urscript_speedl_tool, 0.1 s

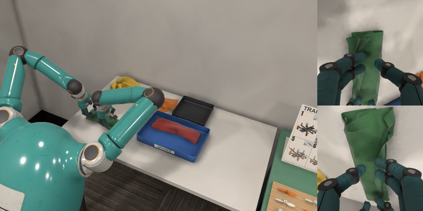R -212 1102 1202, 9 92 38, -55 37 -75, 14, tips 0 -16 145, 12 15 146, -12 15 147. L -306 1100 1265, 25 91 32, 46 -40 79, 14, tips 0 16 146, 12 -15 147, -12 -15 146. Base. Camera 1163, 3 64 77, 100 -5 0

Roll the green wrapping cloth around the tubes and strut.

speedl(in_tool([-0.053, -0.055, 0.028, 0.24, -0.16, 0.04]), a=5) # right
rq_move(227) # right
set_thumb([0.000, 0.000, 0.000]) # right
set_index([0.000, 0.000, 0.000]) # right
set_middle([0.000, 0.000, 0.000]) # right
speedl(in_tool([0.019, 0.065, 0.029, -0.24, -0.08, -0.09]), a=5) # left
rq_move(225) # left
set_thumb([0.000, 0.000, 0.000]) # left
set_index([0.000, 0.000, 0.000]) # left
set_middle([0.000, 0.000, 0.000]) # left
set_base([0.000, 0.000, 0.00])
